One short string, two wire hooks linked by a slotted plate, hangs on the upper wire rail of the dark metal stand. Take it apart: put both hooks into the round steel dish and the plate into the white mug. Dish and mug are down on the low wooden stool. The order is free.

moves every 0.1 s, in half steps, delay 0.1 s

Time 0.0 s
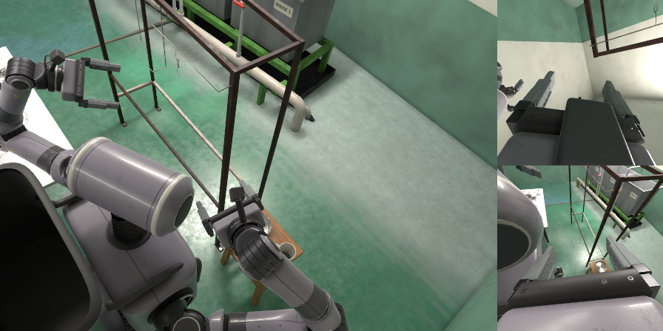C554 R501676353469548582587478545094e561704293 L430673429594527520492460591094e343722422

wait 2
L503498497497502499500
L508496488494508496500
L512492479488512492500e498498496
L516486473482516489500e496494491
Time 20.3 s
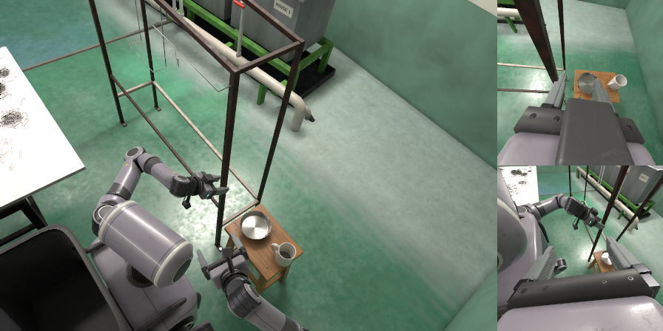C554 R501744353469548582587479545094e561772293 L503796439568558545556500417051e419796460

L442412543
L440414544
L440414544
L441414548
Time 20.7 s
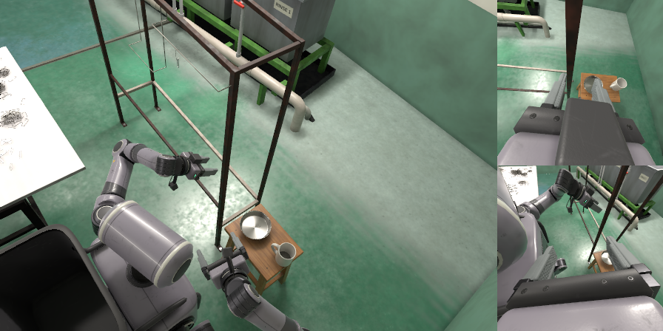C554 R501744353469548582587479545094e561772293 L491778447568558546556500417051e409788461

L440418551
L440418551500500500500
L440418551e455462492
L442420553e460462491
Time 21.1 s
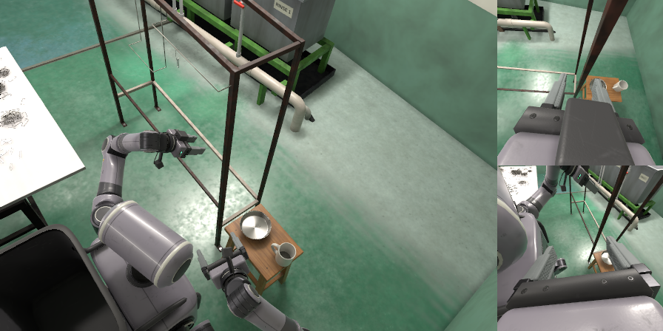C554 R501744353469548582587479545094e561772293 L478760458568558545556500417051e400782461

L442420557e472462491
L445420558502498499500e482462491
L448418558502498496500e489460491
L449416560504496495500e493460490
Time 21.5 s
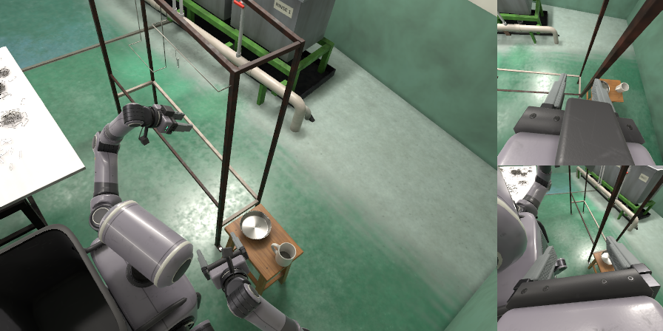C554 R501744354469548582587479545094e561772293 L466744469568558545556500417051e394774459

L454416564505494494500e500456490
L460412565506494491500e508456490
L467412564508492490500
L478416564508492490500
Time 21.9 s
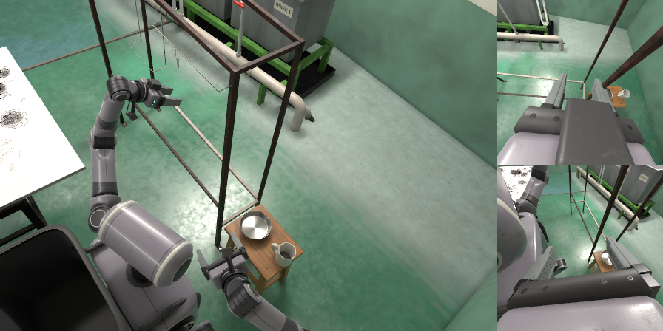C554 R501744353469548582587478545094e561772293 L457726482569553549558499418051e394765457

L489422558509492492500
L497438548507492493500
L499454534
L501476519
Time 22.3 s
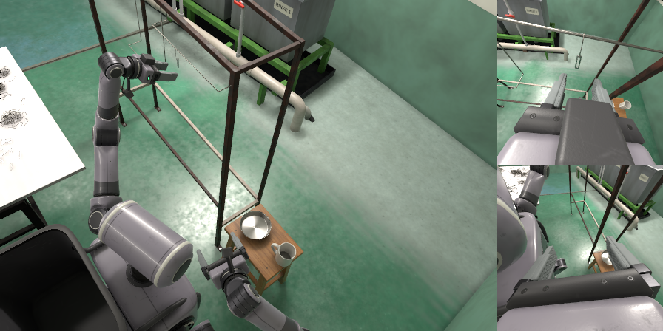C554 R501744353469548582587478545094e561772293 L453710494570547554561499421051e400754454

hold
hold
hold
L515490514502498499473
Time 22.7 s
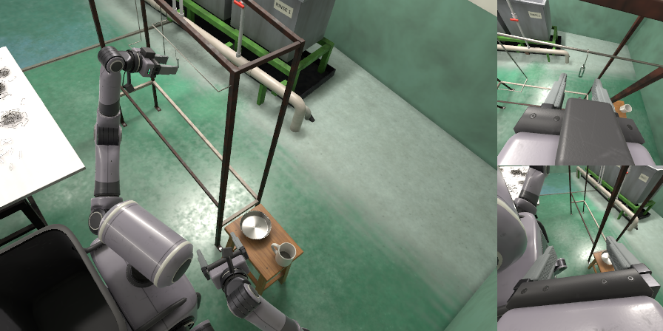C554 R501744353469548582587478545094e561772293 L453707496570546555562500422051e402752453

L525482526
L532486529
L526496523
L516500516500500500500
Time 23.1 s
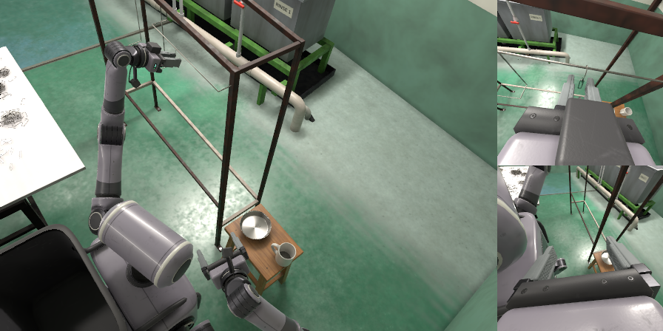C554 R501744353469548582587478545094e561772293 L458704501569545556563500422024e406748451

hold
hold
L500500500500500500477
hold
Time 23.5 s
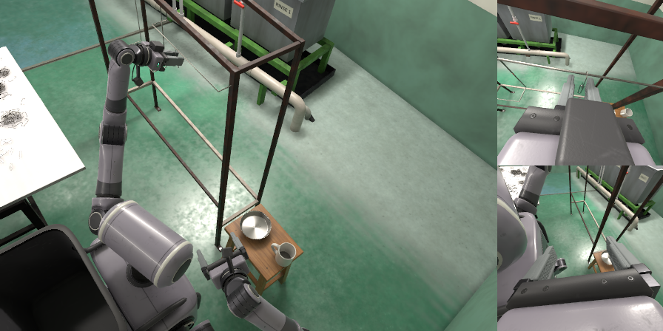C554 R501744353469548582587478545094e561772293 L459704502569545556563500422024e407747451

hold
hold
hold
hold
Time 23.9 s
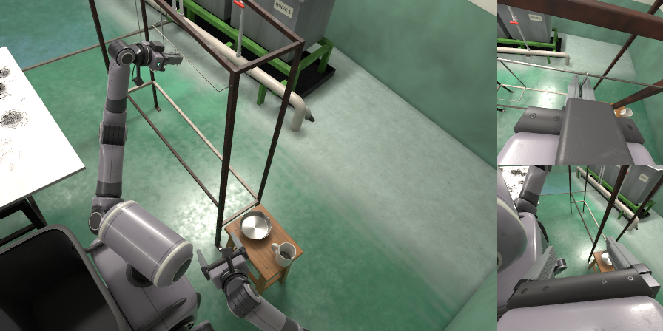C554 R501744353469548582587478545094e561772293 L460704502569545556563500422008e408747451

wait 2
L500496500
L500490500
L503488501
L505488504
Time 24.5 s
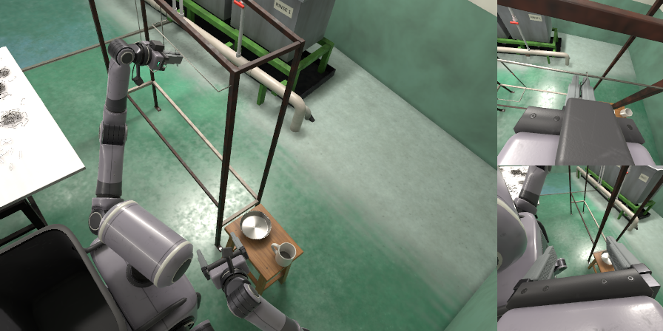C554 R501744354469548582587479545094e561772293 L460704502569546556563500422007e408746450

L508494509
L512498511
L515502511
L514506510
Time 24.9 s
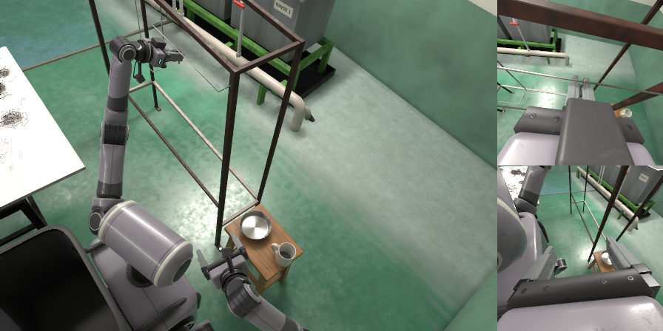C554 R501744353469548582587478545094e561772293 L461702503570545556563500422007e410744449

L507514507
L502520503
L497524499
L494524495
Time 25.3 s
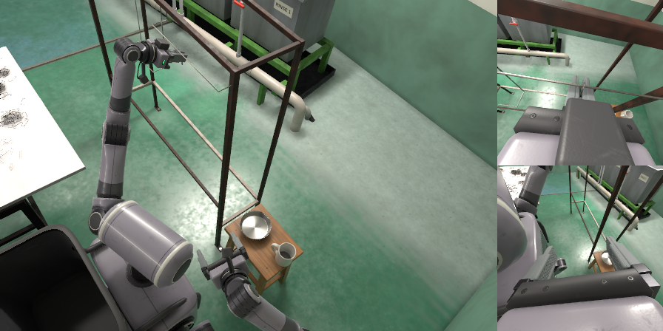C554 R501744353469548582587478545094e561772293 L463705505569545556563500422007e410746450

L486516487
L477510482
L470504474
L463504472e468512503
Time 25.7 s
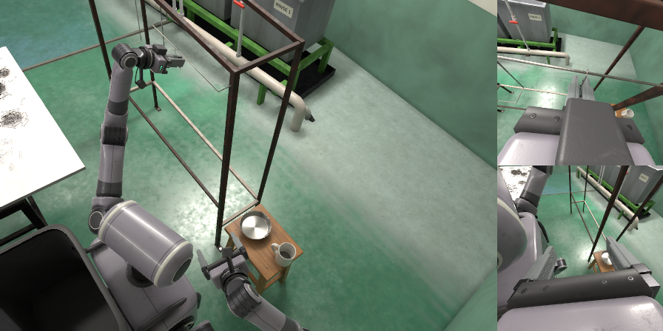C554 R501744353469548582587479545094e561772293 L460708502569545556563500422007e407751453

L461504469e465512502
L462504470
L476504480
hold
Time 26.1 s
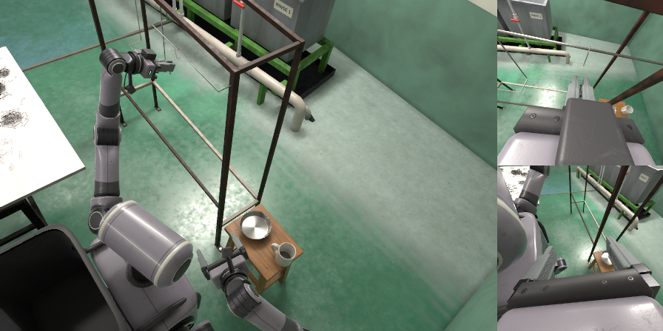C554 R501744353469548582587478545094e561772293 L453709496569545556563500422007e400754454

hold
hold
hold
R500508500e500508500 L500508500e500508500
R500524500e500524500 L500524500e500524500
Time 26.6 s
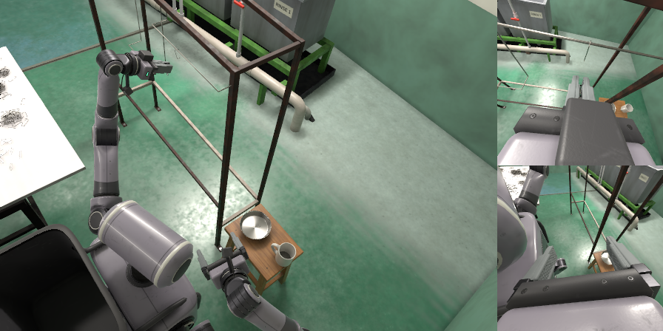C554 R501744353469548582587478545094e561772293 L452709495569546556563500422007e399754454

R500540500e500540500 L500540500e498540501
R500552500e501550497 L500552500e495552503
R500550500e501550497 L500550500e497550502
R500550500e502548499 L498550501e498550501
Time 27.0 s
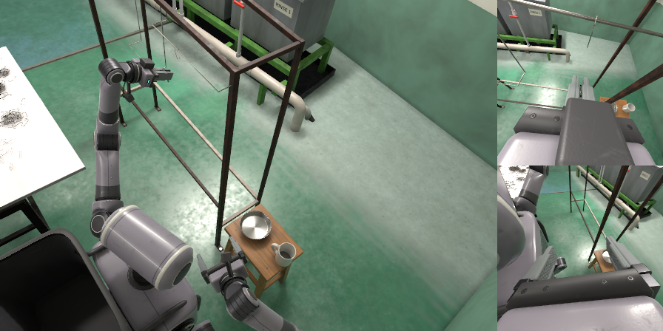C554 R501753353469548582587479545094e562779292 L452718495569545556563500422007e399762454

R500544500e500544500 L500544500e500544500
R500542500e500542500 L500542500e500542500
R500540500e500540500 L500540500e502540499
R500532500e498534504 L500532500e505532497
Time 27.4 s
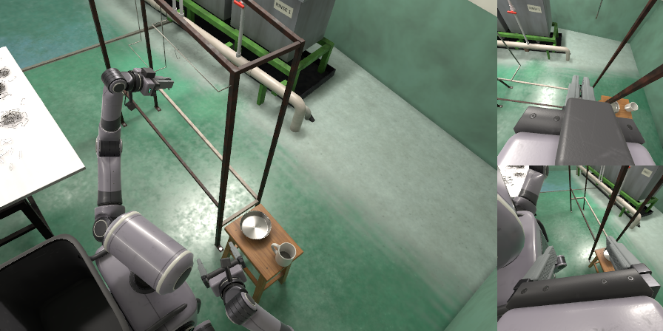C554 R501762353469548582587479545094e562789292 L452727495569545556563500422007e399771454

R500518500e498520504 L500518500e507518495
R500504500
hold
hold
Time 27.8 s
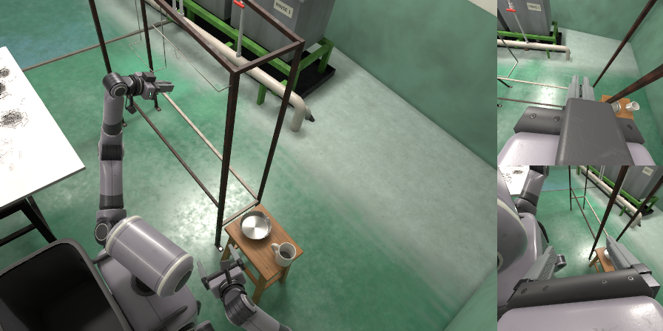C554 R501765353469548582587479545094e561794293 L452731495569545556563500422007e400776454

hold
L504522485498500501500
L508546470498502504500
L517568454495504506500
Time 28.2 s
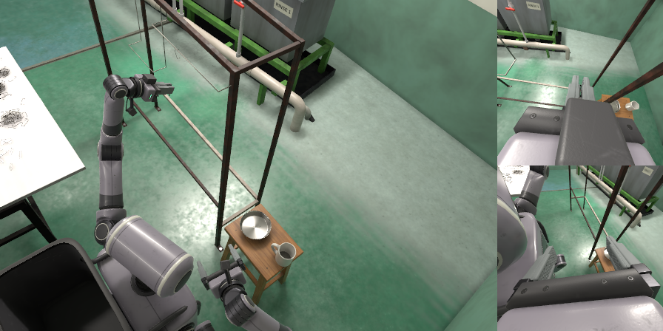C554 R501765353469548582587478545094e561794293 L452733493569546556563500422007e399777454

L527580440491506508500
L540582431491508511500
L548582428491510511500
L555578425492512510500e492528506
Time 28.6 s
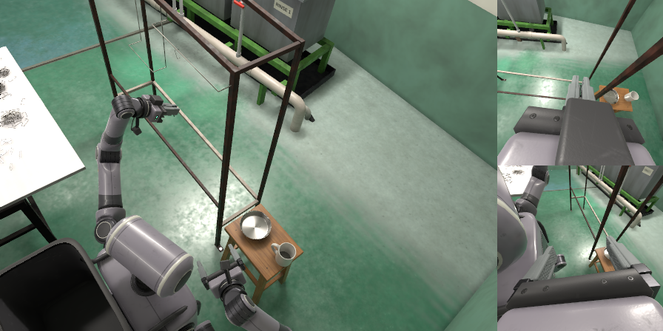C554 R501765353469548582587479545094e561794293 L458749481568553551560500420007e395787457

L559576427495512506500
L565572428496512505500
L568572429497514502500
L570568429498514501500
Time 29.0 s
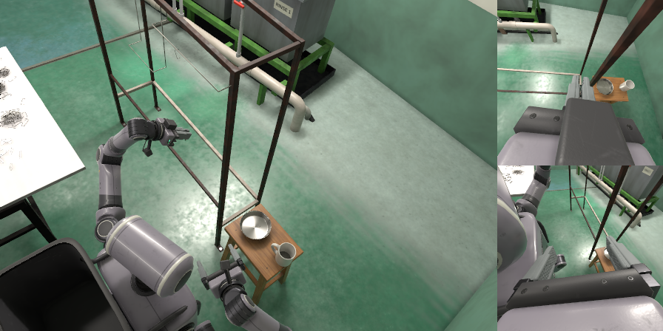C554 R501765354469548582587479545094e561794293 L471765466569557544553500415007e394792458

L570566432500514500500
L574566434500514500500
L574566434500514500500
L575566436500514500500e542510505
